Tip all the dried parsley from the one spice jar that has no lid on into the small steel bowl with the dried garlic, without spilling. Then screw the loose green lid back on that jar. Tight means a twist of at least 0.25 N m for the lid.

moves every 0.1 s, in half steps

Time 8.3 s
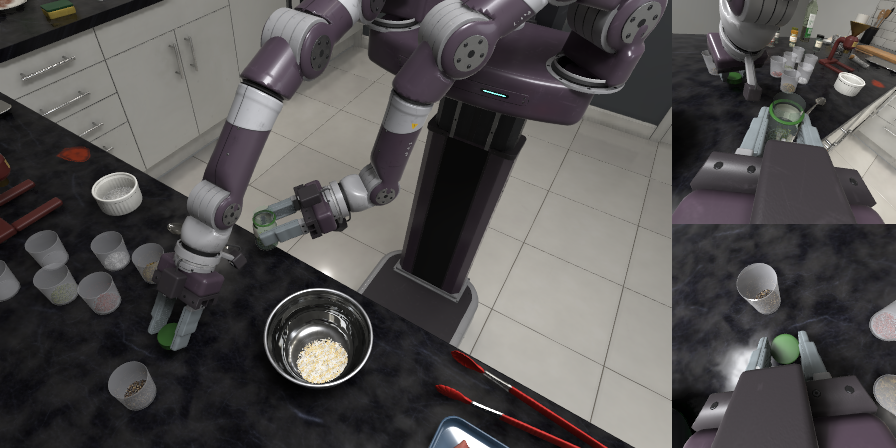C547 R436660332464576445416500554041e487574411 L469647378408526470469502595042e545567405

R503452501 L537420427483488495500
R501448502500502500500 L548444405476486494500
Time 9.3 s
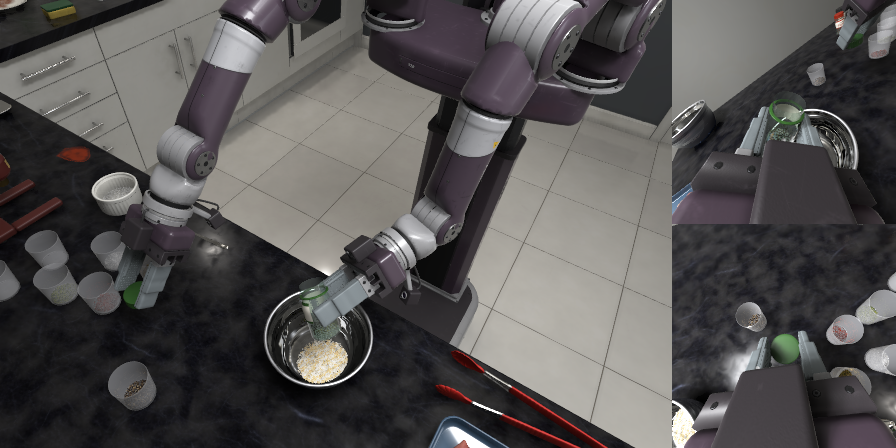C547 R427641338461576448420500561041e483555414 L495635328422525443466560572042e561556379

R482494515500502500500 L532498443477496483500
R489496510500502500500 L520498467485496488500
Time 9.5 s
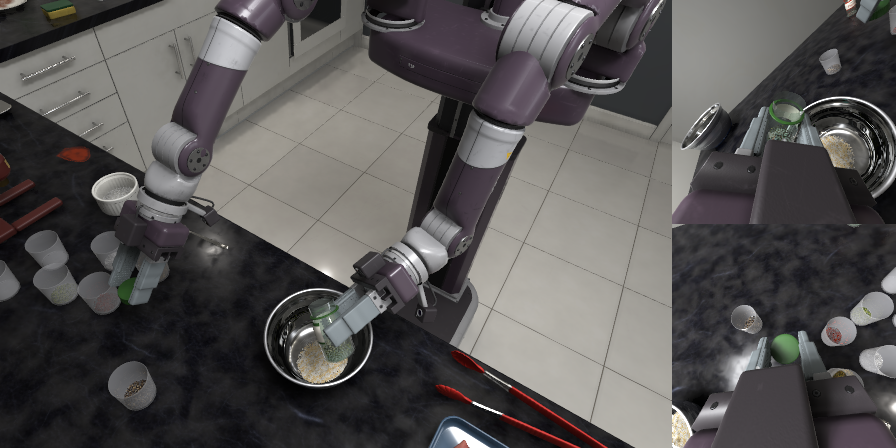C547 R424640340460576448421500561041e482555415 L500635318425525439472572564042e563557376

R496496506 L508496488
hold
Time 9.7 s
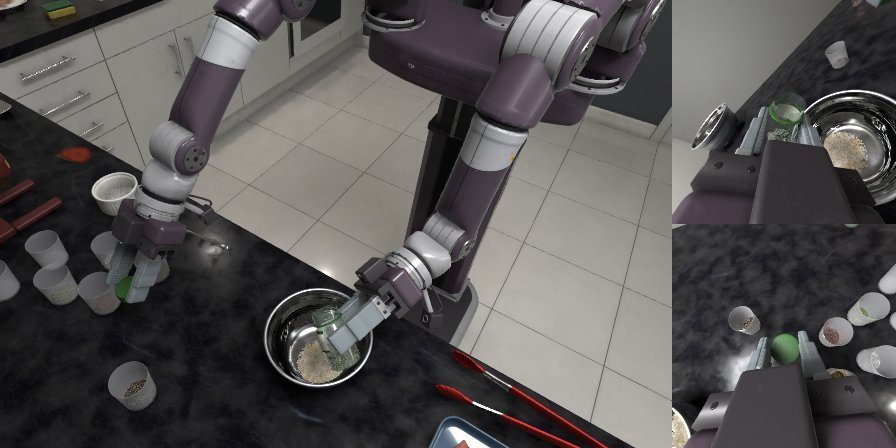C547 R423640341460575448421500562041e481555415 L501635317426525437473574561042e563557376

hold
hold
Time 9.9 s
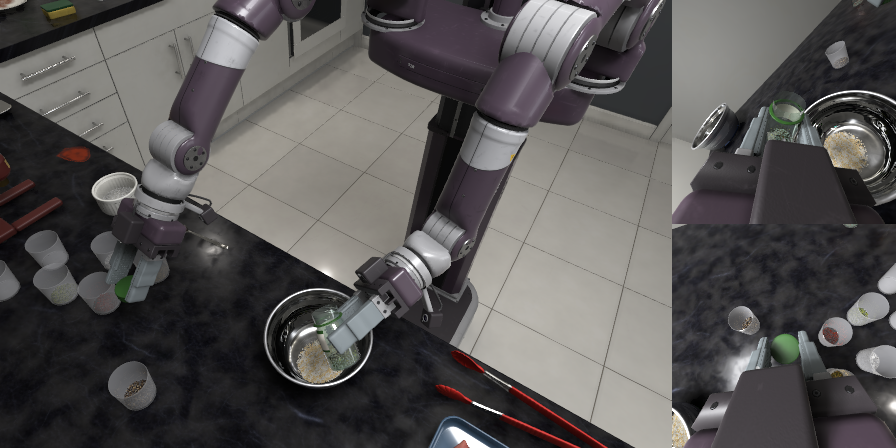C547 R423640341460575448421500562041e481555415 L501635317427525437473574561042e563557376

L503498501
L502498499497502499500
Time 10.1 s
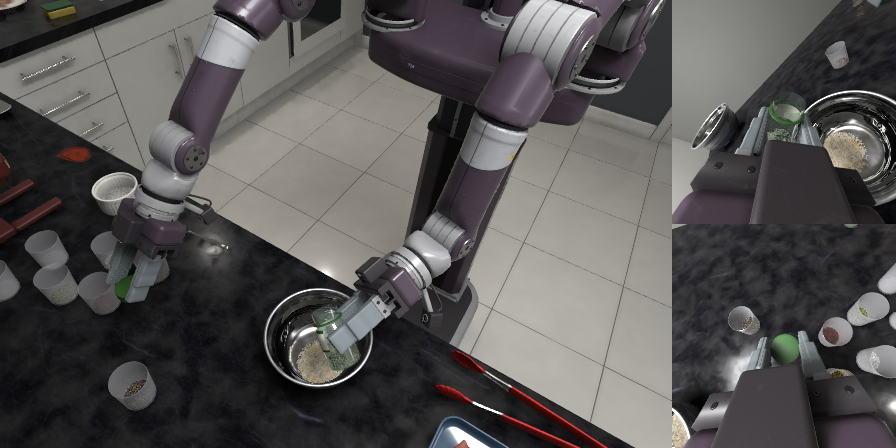C547 R423640341460575448421500562041e481555415 L501635317427525437473574561042e563557376

L503498497488504490500
L505498492475508479500
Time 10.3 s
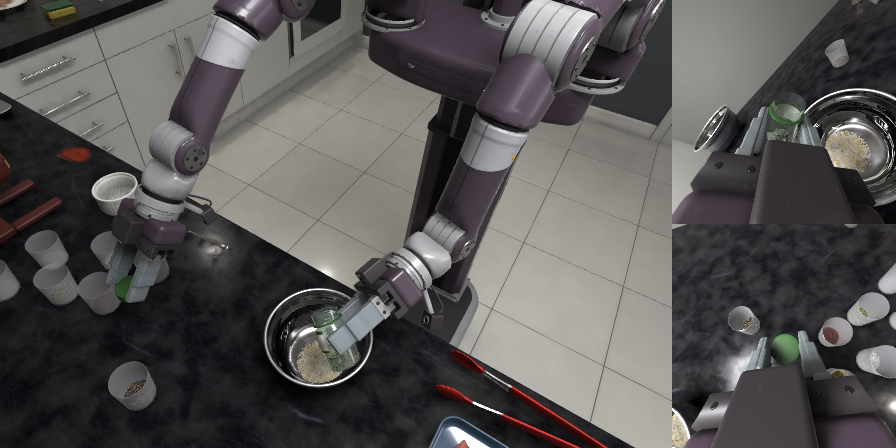C547 R423640341460575448421500562041e481555415 L501635316426525437475576560042e564558376

L506498487461512470500
L505498485452516462500
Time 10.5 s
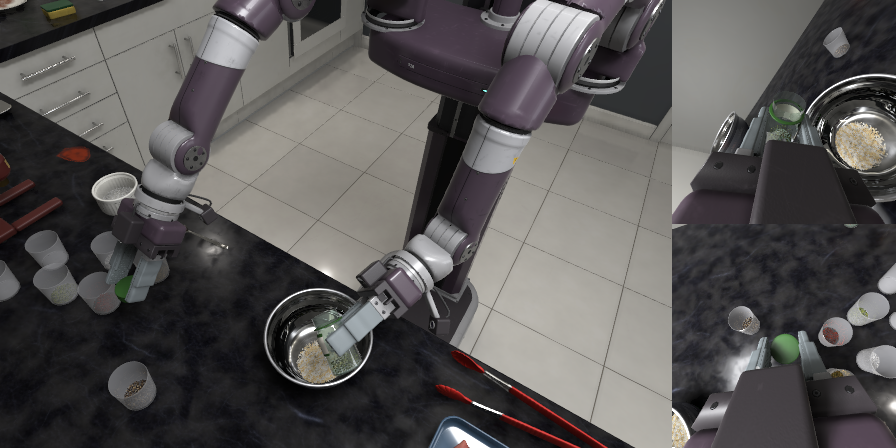C547 R423640341460575448421500562041e481555415 L502635315426525437488587549042e564558375

L504498488446516458500
L500496489443516455500
